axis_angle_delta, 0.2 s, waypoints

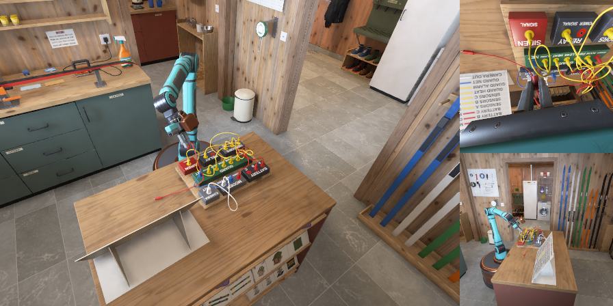R 515 -29 197, 51 35 -78, -57 82 0, 12. Base. Camera 1442 -65 979, -71 20 -67, 23 97 4

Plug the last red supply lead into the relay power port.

position: -3.7 6.9 -0.2; rotation: 0.56 -0.73 0.39 12.8; gripper: 0.1
base: 0.0 0.0 0.0
